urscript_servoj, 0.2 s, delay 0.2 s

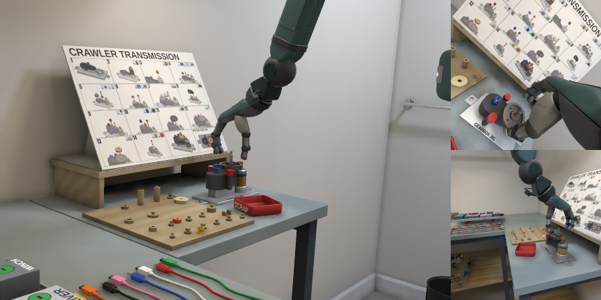R joints 17 55 104 -18 0, 617 -155 114, 2 -1 -100, 96 -29 3, 66, tips 15 6 124, 24 87 125, 7 87 125. Torso joints 852. Base. Camera 125 1036 336, 39 -91 -17, -92 -40 5
servoj([0.2977, 0.9631, 1.8211, -0.3137, -0.0019])
rq_move(80)
set_thumb([0.015, 0.006, 0.124])
set_index([0.024, 0.087, 0.125])
set_middle([0.007, 0.087, 0.125])
set_torso([0.852])
set_base([0.000, 0.000, 0.0000])

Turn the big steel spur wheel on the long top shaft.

servoj([0.2977, 0.9518, 1.8256, -0.3051, -0.0018])
rq_move(81)
set_thumb([0.015, 0.007, 0.124])
set_index([0.024, 0.088, 0.125])
set_middle([0.006, 0.086, 0.125])
set_base([0.000, 0.000, 0.0001])
